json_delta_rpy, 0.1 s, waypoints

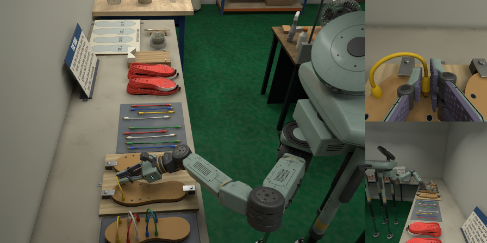R 853 -21 71, 91 -2 -41, -1 -100 2, 10. Base. Camera 736 752 1027, -9 -74 -66, -99 10 3

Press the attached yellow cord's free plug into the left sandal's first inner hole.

{"arm": {"position": {"x": -3.6, "y": 0.3, "z": -1.6}, "rotation": {"roll": -0.5, "pitch": 0.6, "yaw": 0.2}, "grip": 0.00}, "base": {"forward": -0.1, "left": 0.2, "turn_left": 0.0}}
